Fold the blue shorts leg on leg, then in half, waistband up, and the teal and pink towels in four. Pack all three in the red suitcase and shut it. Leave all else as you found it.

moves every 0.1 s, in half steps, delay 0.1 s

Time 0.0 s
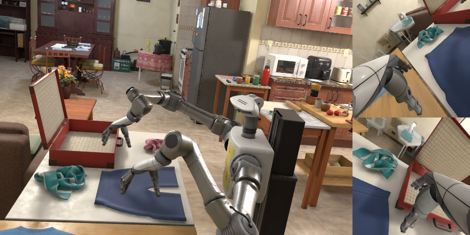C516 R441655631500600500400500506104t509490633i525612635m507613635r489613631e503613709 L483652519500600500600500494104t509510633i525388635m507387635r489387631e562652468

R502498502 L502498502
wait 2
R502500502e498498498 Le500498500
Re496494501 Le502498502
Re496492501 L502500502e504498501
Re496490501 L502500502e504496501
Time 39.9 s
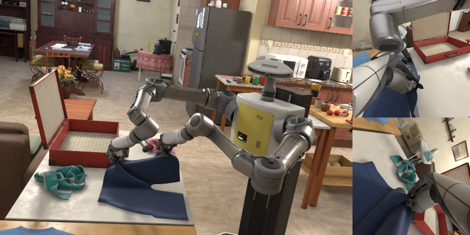C516 R449659592490591539402496483001t518545632i525561635m507563635r489557631e480588661 L502641593494587550599500512000t518453633i527440636m507441636r488448632e589617504

Rt501515494 Lt501483493
R502498500t501515494 Lt501483493
Rt501515494 Lt501483493
Rt501515494 Lt501483493
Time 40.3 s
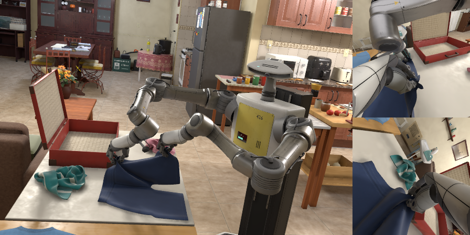C516 R449660592490591540401496484001t518545632i525561635m507563635r489557631e480588661 L502641593494586550599500511000t518453633i527440636m507441636r488448632e589617504

Rt501515494 Lt501483493
Rt501515494 Lt501483493
Rt501515494 Lt501483493
Rt501515494 Lt501483493
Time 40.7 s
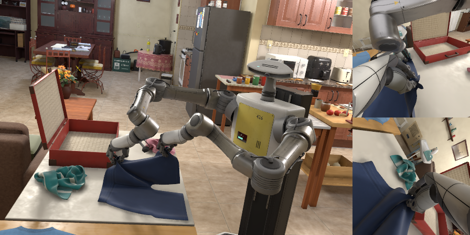C516 R449659592490591540401496484001t518545632i525561635m507563635r489557631e480588660 L502641593494586550599500511000t518453633i527440636m507441636r488448632e589617504

Rt501515494 Lt501483493
Rt501515494 Lt501483493
Rt501515494 Lt501483493
Rt501515494 Lt501483493
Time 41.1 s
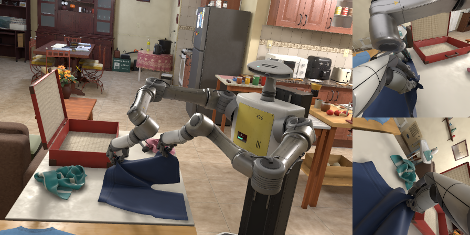C516 R449659592490591540401496484001t518545632i525561635m507563635r489557631e480588660 L502641593494586550599500511000t518453633i527440636m507441636r488448632e589617504

Rt501515494 Lt501483493
Rt501515494 Lt501483493
Rt501515494 Lt501483493
Rt501515494 Lt501483493
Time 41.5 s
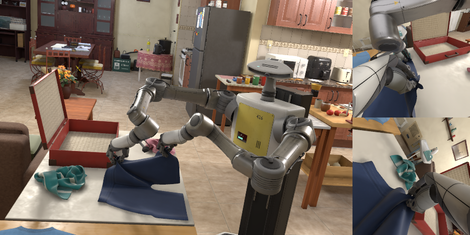C516 R449659592490591540401496484001t518545632i525561635m507563635r489557631e480588660 L502641593494586550599500511000t518453633i527440636m507441636r488448632e589617504

Rt501515494 Lt501483493
Rt501515494 Lt501483493
Rt501515494 Lt501483493
Rt501515494 Lt501483493
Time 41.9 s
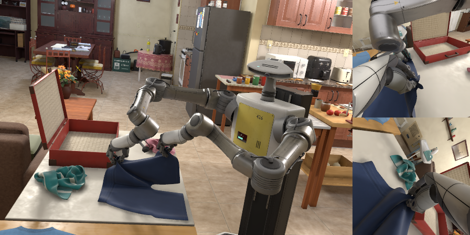C516 R449659592490591540401496484001t518545632i525561635m507563635r489557631e480588660 L502641593494586550599500511000t518453633i527440636m507441636r488448632e589617504

R504500499t501515494 L504504497t501483493
R503504495t501515494 L505512495t501483493
R504510491502500500500t501515494 L508520488502500502500t501483493
R506512489504500501500t501515494 L511528483506500501500t501483493
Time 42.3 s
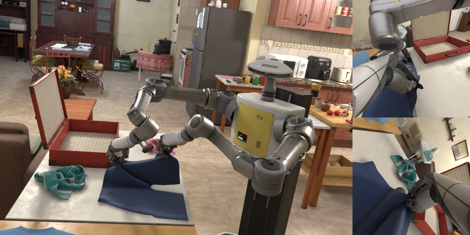C516 R449660591490591540401496484001t518545632i525561635m507563635r489557631e480589660 L503643592494586550599500511000t518453633i527440636m507441636r488448632e589618504

R507514486504500501500t501515494 L512532479506500501500t501483493
R505514485504500501500t501515494 L512530477506500501500t501483493
R505514485504500501500t501515494 L511530475508500500500t501483493
R505512485504500501500t501515494 L509532474508500500500t501483493e536522486
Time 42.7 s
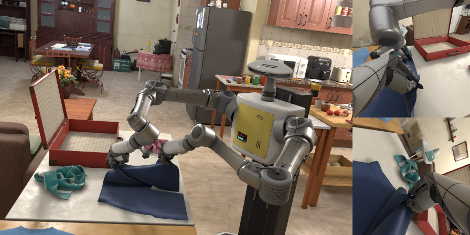C516 R450664588490590543401497484001t518545632i525561635m507563635r489557631e481591655 L505649587494584554599500511000t518453633i527440636m507441636r488448632e596624502

R507512482505500503500t501515494 L508530472511500502500t501483493e538518486
R507510482505500503500t501515494 L509528474511500502500t501483493e536520488
R506510480507500503500t501515494 L508528472513500502500t501483493
R506510480507500503500t501515494 L506526470513500502500t501483493
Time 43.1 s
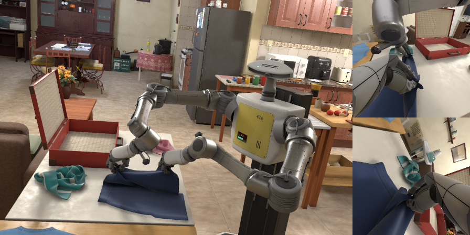C516 R451667584489588546401496484001t518545632i525561635m507563635r489557631e483593649 L506656582493579560599500511000t518453633i527440636m507441636r488448632e604628499

R504510481505500503500t501515494 L506524470513500502500t501483493
R505508485505500503500t501515494 L505520474511498502500t501483493
R504504489504500501500t501515494 L504514481508498500500t501483493
R502502491502498502500t501515494 L503510485506500501500t501483493
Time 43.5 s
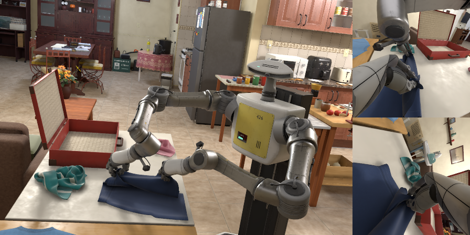C516 R451669580487585550401495484001t518545632i525561635m507563635r489557631e485595642 L507661576492574567599500512000t518453633i527440636m507441636r488448632e611632497

R501502496502498502500t501515494 L500506492504500501500t501483493
R502500500t501515494 Lt501483493
Rt501515494 Lt501483493
Rt501515494 L503498504t501483493
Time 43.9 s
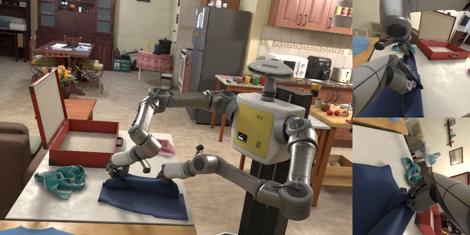C516 R451669579487585552402495483001t518545632i525561635m507563635r489557631e486596640 L507662574491572569599500512000t518453633i527440636m507441636r488448632e613633497

Rt501515494 Lt501483493
Rt501515494 Lt501483493
Rt501515494 Lt501483493
R501500504t501515494 L501498504t501483493
Rt501515494 Lt501483493
Rt501515494 L501498504t501483493
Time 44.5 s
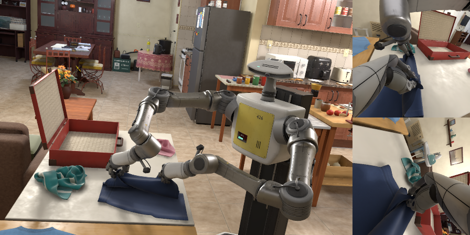C516 R451670579487585552402495483001t518545632i525561635m507563635r489557631e486596640 L507662574491572569599500512000t518453633i527440636m507441636r488448632e613633497

Rt501515494 Lt501483493
Rt501515494 Lt501483493
Rt501515494 Lt501483493
Rt501515494 L502500500t501483493
R504500497502502500500t501515494 L503502493504500499500t501483493
R504504491504502501500t501515494 L505506485508500500500t501483493
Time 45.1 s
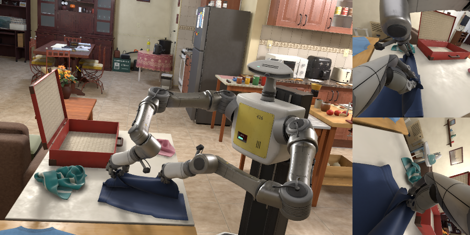C516 R451670580487585552402495483001t518545632i525561635m507563635r489557631e486596640 L507662574492572569599500512000t518453633i527440636m507441636r488448632e613633497

R505506483505500503500t501515494 L507510476513500502500t501483493
R506508478507500503500t501515494 L508512470515500503500t501483493
R506508478507500503500t501515494 L508514470515500503500t501483493
R506508478507500503500t501515494 L510514469515500501500t501483493
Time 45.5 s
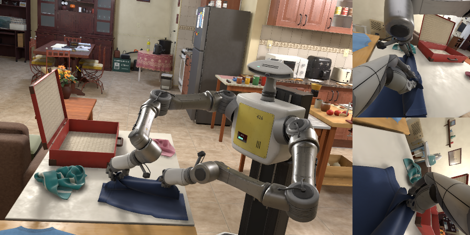C516 R452671576486582555401494484001t518545632i525561635m507563635r489557631e489598634 L508664570491566575599500512000t518453633i527440636m507441636r488448632e618633495

R506508478507500503500t501515494 L510514469515500501500t501483493
R506508478507500503500t501515494 L508514470515500501500t501483493
R506508478507500503500t501515494 L508514470515500501500t501483493
R506510478507500503500t501515494 L508512470515500501500t501483493
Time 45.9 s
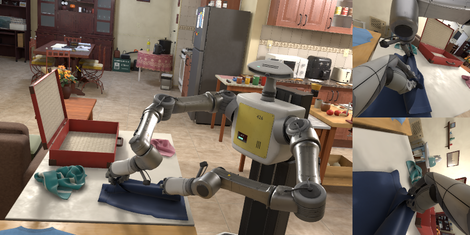C516 R453674571485579560401494484001t518545632i525561635m507563635r489557631e493601626 L510668562490555583599500512000t518453633i527440636m507441636r488448632e623631493

R506510480507498503500t501515494 L508514470515500501500t501483493
R506508480507498503500t501515494 L508514472515500501500t501483493
R505506483507500503500t501515494 L507512476513500502500t501483493
R503506487t501515494 L506508480510500500500t501483493
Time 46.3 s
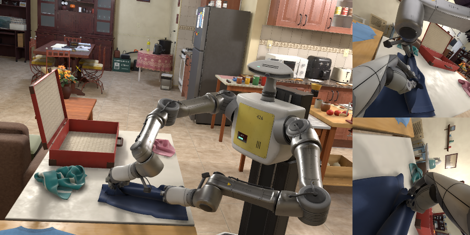C516 R454676566484575564402493483001t518545632i525561635m507563635r489557631e499604619 L511671555489545588599500512000t518453633i527440636m507441636r488448632e627635494

R502504491502500502500t501515494 L505506487508502500500t501483493
R501502496t501515494 L505504493t501483493
Rt501515494 L504500497502500500500t501483493
Rt501515494 L502498500t501483493
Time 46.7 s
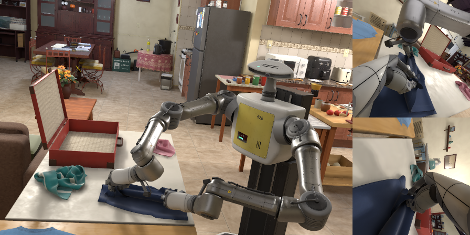C516 R454677563484573566402493484001t518545632i525561635m507563635r489557631e503606614 L512672552490541591599500511000t518453633i527440636m507441636r488448632e629641496

Rt501515494 L500498502t501483493
Rt501515494 Lt501483493
R500498502t501514495 Lt501484493
Rt501514495 Lt501490496i497511496m499505497r500498500
Rt501514495i498491497 Lt500499499i498504498m499501498r500494500
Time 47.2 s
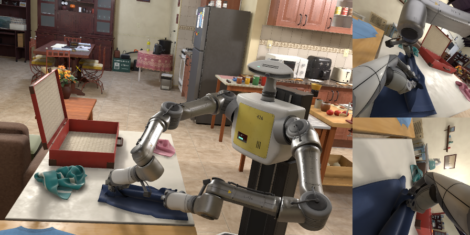C516 R454677563484573566402493484001t518545633i525561635m507563635r489557631e503606614 L512672552489540591599500512000t518453633i527440636m507441636r488448632e629641496

Rt501513495m500494498 Lt499505501i498500499m500499499r500492500
Rt501512495i498492497 L500498502t499506501
Rt501511496i499492497 Lt499505501
R503498504502500500500t501511496m499495498 Lt499504501i500499500m500499500r500497500
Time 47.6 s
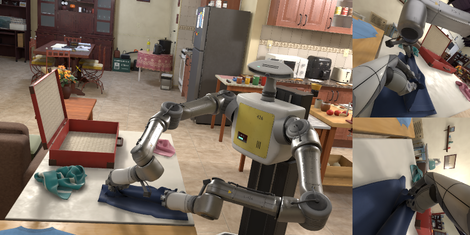C516 R454677563483573566402493484001t518545633i524562635m507563636r489557631e503606614 L512672552490541591599500511003t517459634i525439635m507439635r488440632e629641496

Rt500506498i499495498m499496498r500502500 Lt500503500i500497500m500497500r500497500
Rt499498500i500499499m500499499r500505500
R500498502t499494501i500502500m500501499r500506500
Rt499493502m500502500r500505500 L500498502i500499500m500499500r500499500
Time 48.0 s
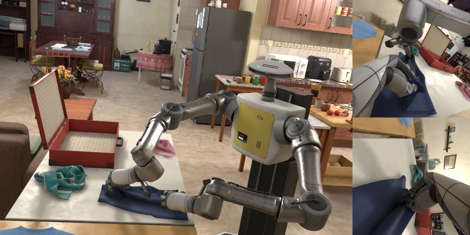C516 R455677563484573567402493484003t517543633i525562635m506562635r489560631e503606614 L512672552490541591599500511010t516462635i525437635m507437635r488437632e629641496

Rt498491501i500505501m500504500r500505500 Lt500503500i500497500m500497500r500497500
Rt499495500i500503500m500502500r500503500 L502498500t500501500i500498500m500498500r500498500
R502496502t499495499i500505500m500505500r500505500 Lt499504500i500496500m500496500r500495500
Rt500500499i500501500m500501500r500502500 L502498500t500501500i500499500m500499500r500498500
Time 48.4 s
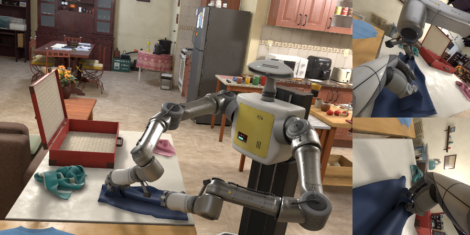C516 R454677563484573567402493483015t516534634i525566635m506566635r489566631e503606614 L512672552490541591599500511014t516464634i525435635m507434635r488434632e629641496

R502496500t500497500i500504500m500504500r500504500 L500496500t499504500i500496500m500496500r500495500
L500496498t500501500i500499500m500499500r500499500
R502496500t499494500i500506500m500506500r500506500 L501496496t499505500i500496500m500496500r500496500
R501496496498500500500t500498500i500502500m500502500r500502500 L503498493t500501500i500499500m500499500r500500499
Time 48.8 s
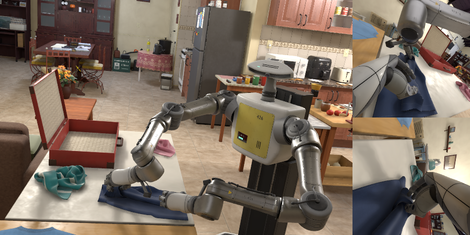C516 R455676563484573567402493483021t515532634i525570635m506569635r489570631e504606613 L512672551489541591599500512020t516467634i525431635m507431635r488430632e629641496

R502492489496500499500t499496500i500504500m500504500r500504500 L503494487498500500500t499504500i500496500m500496500r500496500
R503488483494500499500t500498500i500502500r500502500 L504492479496500499500t500501500i500499500m500499500r500499500
R506484478492500500500t499495500i500505500m500505500r500505500 L504490471492500500500t499504500i500496500m500496500r500496500e496482493
R505482474489498498500t500498500i500502500m500502500r500502500 L505490466492500500500t500501500i500499500m500499500r500499500
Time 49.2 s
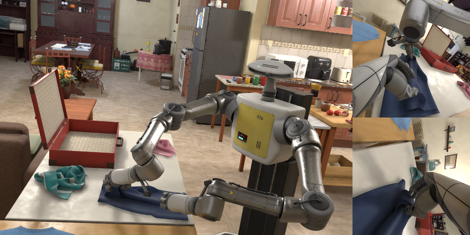C516 R455675559484575564402493484031t515527634i525574635m506574635r489575631e505606611 L513671546490542590599500512026t515470634i525428635m507428635r488427632e630640495

R503480475489498498500t499495500i500504500m500504500r500504500 L505488464490500500500t499504500i500496500m500496500r500496500
R504480479489500498500t500498500i500502500m500502500r500502500 L505486464489500498500t500501500i500499500m500499500r500499500
R505478483487500498500t499495500i500505500m500505500r500505500 L503482467487500498500t499504500i500496500m500496500r500496500
R503474485485498499500t500498500i500502500m500502500r500502500 L503480467485500499500t500501500i500499500m500499500r500499500
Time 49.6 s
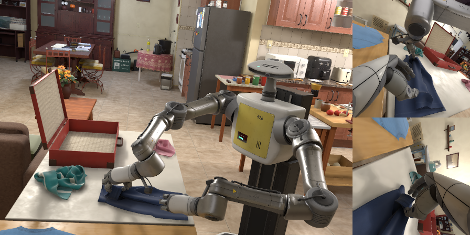C516 R456671553485580558402493484039t514523634i525579635m506578635r489579631e507604609 L514669538490549587599500512032t515473634i525425635m507425635r488424631e632636493

R502470489485498499500t499495500i500504500m500505500r500505500 L504476469483500497500t499504500i500496500m500496500r500496500
R502468491487500498500t500498500i500501500m500502500r500502500 L504474471483500497500t500501500i500499500m500499500r500499500
R502466491487500497500t499496500i500503500m500503500r500503500 L505470473481500498500t499504500i500496500m500496500r500496500
R503466493487500497500t500498500 L505468474481500498500t500501500i500499500m499499500r500499500
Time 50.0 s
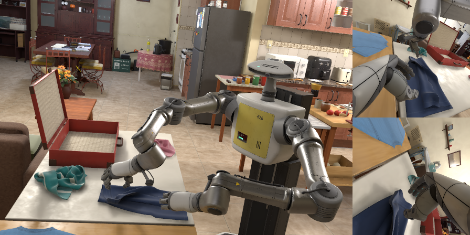C516 R456666549485585550402493484047t513519634i525582635m506583635r489583632e505600611 L514665530491559580599500512038t514476634i525422635m507422635r488421632e632628491

R503466495487498498500t500498500i500503500m500502500r500502500 L503466477479500498500t499504500i500496500m499496500r500496500
R501464496487498498500 L502464479479500498500t499506500i500495500m500495500r500495500
R500462498485500497500i500501500 L502462481477500499500
R502462500487500497500 L503464483477500499500e493456493
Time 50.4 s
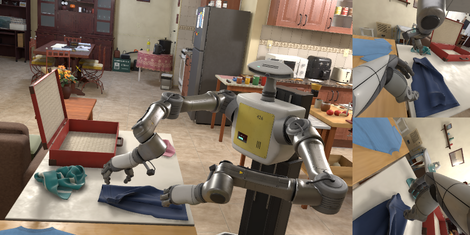C516 R456659547486590541402493483052t513517634i525585635m506585635r489585631e502595615 L515658524491571570599500512049t513481635i525417636m506417635r488416632e633620489

R502466502489500498500 L503466485479500498500
R501470504492500500500 L502470489483500497500
R501478504492498500500e489500508 L503478493487500498500
R501484504 L502484498489502498500
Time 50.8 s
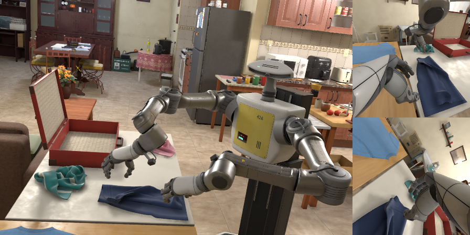C516 R456652546487593534402492484052t513517634i525585635m506585635r489585631e499590619 L515652521493580560599500512052t513483635i525415635m507415635r488415632e633611488

R501492504498500498500
L500496502498500500500
hold
hold
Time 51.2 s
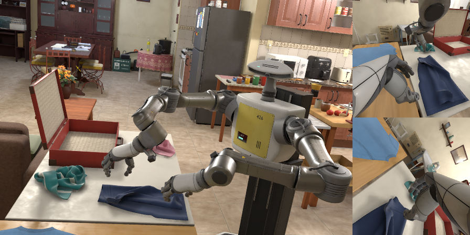C516 R456651546488594533402493484052t513517634i525585635m506585635r489585631e497590621 L515651520493582557599500511052t513484635i525415635m507415635r488415632e633609487

hold
hold
L499498504
R501498504 L499498506
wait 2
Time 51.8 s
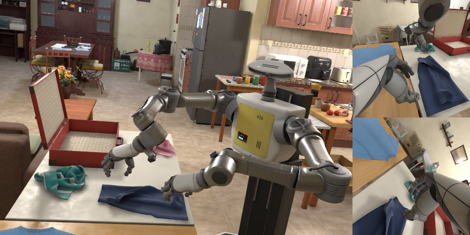C516 R456651546488594533402493484052t513517634i525585635m506585635r489585631e497590621 L515651520493582557599500511052t513484635i525415635m507415635r488415632e633609487

R499498506
R498494519498500498500 L499496506496506501500
R496490531496502499500 L494496509492514500500
R493488546494502499500 L491496516488522500500
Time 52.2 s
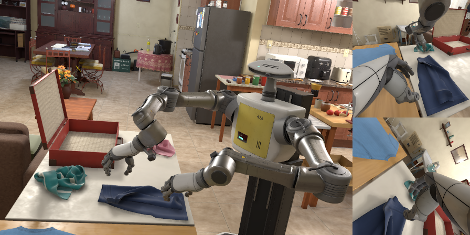C516 R456650548488594532402493484052t513517634i525585635m506585635r489585631e496590623 L515651520495583556600501508052t513484634i525415635m507415635r488415632e632609487

R493486557491502498500 L490498520486526501500t500499500
R492484561491502496500 L488498523486528503500
R492484561493504495500 L488498523486528503500i500501500m500501500r501501500
R492486561493504497500 L490498522486530503500
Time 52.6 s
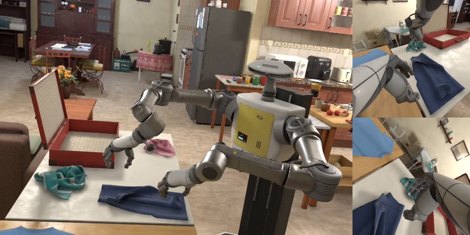C516 R454648559490596526401493485052t513517634i525585635m506585635r489585631e489587636 L513651524504588548599502489051t513483634i525415635m507415635r488415632e625609488

R492486561493502497500 L491500524486530503500
R492486561493502497500 L490500529486530503500
R492486559493502495500 L490500531487528505500t500499500
R491488557493502495500 L492500530487528505500
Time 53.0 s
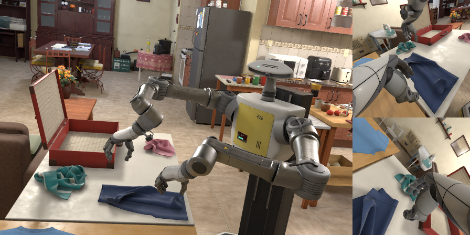C516 R453645572491597521401494487052t513517634i525585635m506585635r489585631e483584650 L511652529511592537594502467050t513483635i525416635m507416635r489416632e617610490

R491490557493502497500 L492502530489530504500
R491492557493502497500 L492502530489530504500
R493494557493500497500 L492502532489530504500t500499500r500501500e458494515
R493496557493500497500 L493504534489530504500i500501500m500501500e453498518
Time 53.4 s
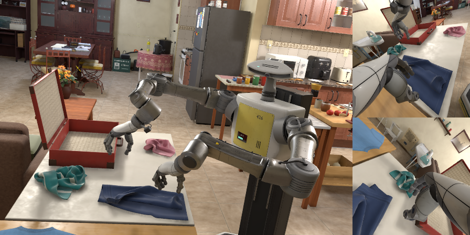C516 R451644583494599515401495489052t513517634i525585635m506585635r489585631e480583664 L509653534515596526585502447050t513482635i525416635m507416635r489416632e610611493

R491496557495500497500e494510558 L491504535491530504500e455502517
R491496555495500497500 L493510536493530506500
R492498553493502497500 L493514536493532507500t500499500r500501500
R494498550493502497500 L495516538493530507500i500501500m500501500
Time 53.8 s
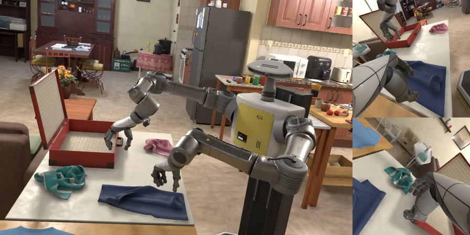C516 R449643595495599511401496489052t513517634i525585635m506585635r489585631e479583678 L507655541516597516570501429048t513481635i525417636m507417635r489416632e602610496

R494498550495500497500 L496520540494530509500
R494498548495500497500 L496524540496530511500
R493498546493500497500 L496526542496530511500i500501500
R493498544493500497500 L496530542498530511500
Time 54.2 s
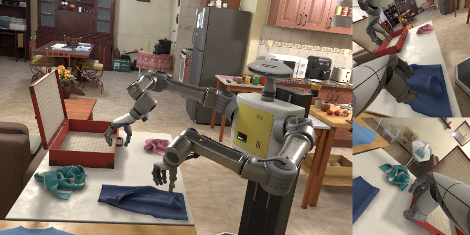C516 R447643605497600506401498489052t513517634i525585635m506585635r489585631e480583691 L505660550511599509552502414047t513481635i525418636m507418635r489417632e596614500

R493498546495500497500 L499532543498530511500
R493498544496500499500 L499534543498530511500
R494498542496500499500 L499532543500528512500t500499500m500501500r500501500
R495498536 L498530539500526510500
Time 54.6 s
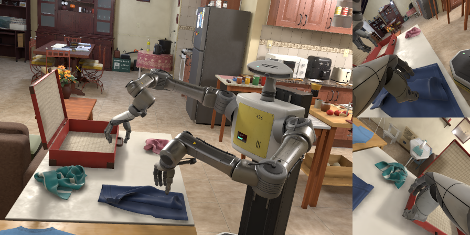C516 R445643615498600502401499489052t513517634i525585635m506585635r489585631e482583702 L504667559505600506531504405046t513481635i525419636m507418635r489417632e590620504

R496496529498500498500 L501526533500522508500
R498498521498500498500 L501520524501516506500
R501498514498500498500 L501512516501512506500
R502498508 L502504508
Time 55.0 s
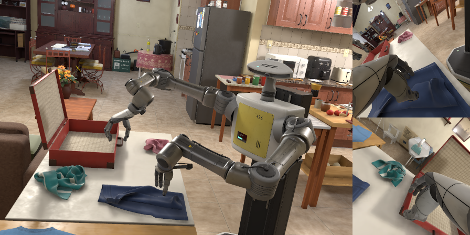C516 R444643620500600500401500489052t513517634i525585635m506585635r489585631e485583709 L503673565500600506516506402045t514480635i525419636m507419635r489418632e587624508

L502500502
hold
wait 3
R505496497 L504498497
R505496495 L505498495
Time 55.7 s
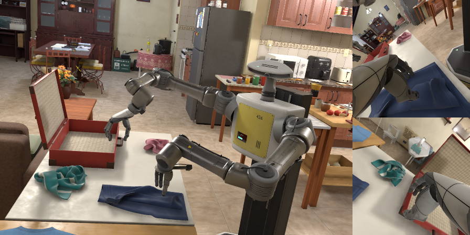C516 R443643621500600500401500489052t513517634i525585635m506585635r489585631e485583710 L503673566499600506515506401045t514480635i525419636m507419635r489418632e586625508

hold
hold
hold
L502504502
L502510502
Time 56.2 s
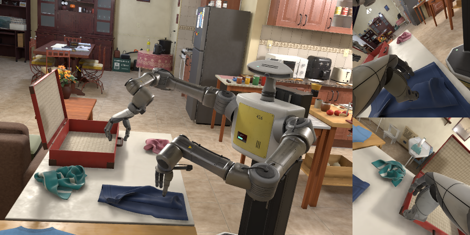C516 R444643621500600500401500489052t513517634i525585635m506585635r489585631e485583710 L504673565499600506515506401045t514480635i525419636m507419635r489418632e586625508

L502516500e497504505
L504522499
L504524501
L502524502
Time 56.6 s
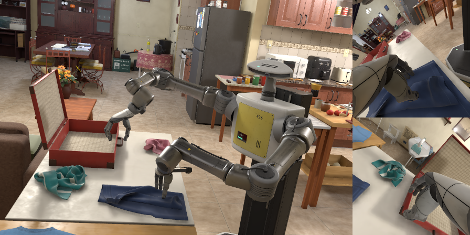C516 R444643621500600500401500489052t513517634i525585635m506585635r489585631e485582710 L503677565499600506515506401045t514480635i525419636m507419635r489418632e587626508

L502520502
L502516502
L502510500
L502508500
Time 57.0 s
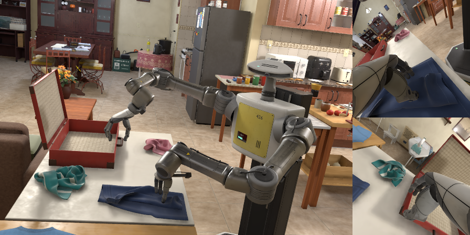C516 R444643621500600500401500489052t513517634i525585635m506585635r489585631e485583710 L503682566499600506515506401045t514480635i525419636m507419635r489418632e587629509

hold
Lt500500499
hold
hold
L504500497t500499500i500502500m500502500r500502500
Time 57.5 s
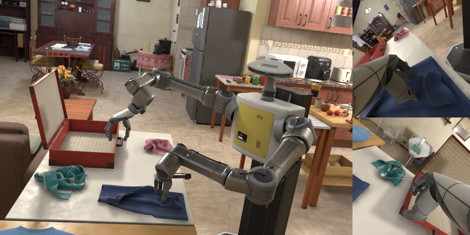C516 R444643621500600500401500489052t513517634i525585635m506585635r489585631e485583710 L503683566499600506515506401045t514480634i525419636m507419635r489418632e587630510

Lt500498500m500501500r500505500
L503498495t500493499i500504499m500502499r500506500
L503498495t500499500i500503500m500502500r499502500
L503498495t500497500i500504500m500504500r499502500
